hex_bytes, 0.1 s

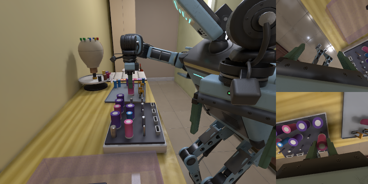R -45 240 694, -1 100 1, -5 -1 100, 31. L 165 195 216, 0 100 0, -69 0 73, 110. Base. Camera 414, -1 38 93, 100 2 0

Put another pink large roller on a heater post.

7FC7F482B800800800BFF800800800800800800000800800800
